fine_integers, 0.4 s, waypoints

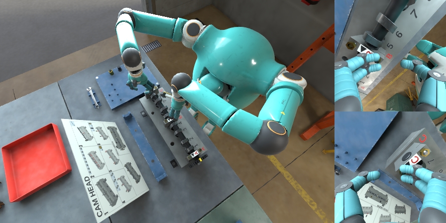R 383 -268 148, 0 1 -100, -50 87 0, 40, tips 0 -29 130, 12 26 130, -12 29 131. L 342 -53 148, 0 0 -100, -94 -33 0, 39, tips 0 29 129, 12 -28 131, -12 -26 130. Base. Camera 597 123 822, -29 -29 -91, -68 73 -1
38315,-26834,14757,-8088,30311,64,3972,0,-2889,12962,1151,2643,13040,-1152,2943,13083,34210,-5326,14836,25582,-18190,-5,3889,0,2898,12914,1151,-2834,13063,-1151,-2569,12973,0,0,0

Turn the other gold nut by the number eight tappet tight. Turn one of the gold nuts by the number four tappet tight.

38134,-26989,14578,-7164,30583,5,3988,0,-2844,12926,1151,2974,13236,-1151,2582,13049,34197,-5123,14649,24933,-18921,-109,4298,0,2906,12911,1151,-2804,13053,-1151,-3390,13378,-2,-3,-2
